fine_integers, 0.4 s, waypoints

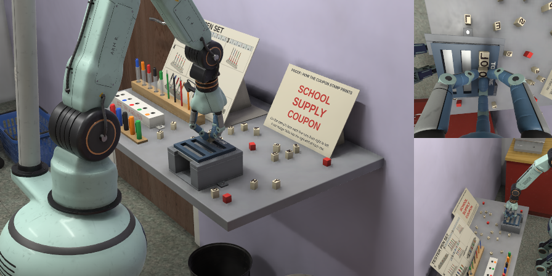R 384 100 108, 13 10 -99, 89 -45 7, 8, tips 0 -17 146, 14 8 146, -3 2 141. Base. Camera -531 -1244 868, 50 75 -43, 82 -57 -4
38368,9982,10842,-26490,-16306,-2603,845,0,-1651,14610,1420,783,14592,-315,240,14089,0,0,0

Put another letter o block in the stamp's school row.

38276,10220,10311,-26382,-16190,-2067,8,0,-438,14009,325,-744,13682,-209,141,13988,9,-34,3
